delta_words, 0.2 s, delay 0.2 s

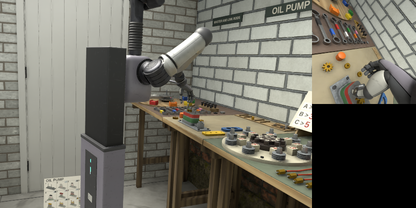R 186 228 1571, 2 100 0, 77 -1 64, 46, tips 12 10 104, 18 69 105, 3 69 105, -11 69 102. Base. Camera 1203, 1 16 99, 100 -6 0

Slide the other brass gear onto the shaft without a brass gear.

R left 38 down 54 away 60 cw 19 open 1t500499500i500500500m500500500r500500500
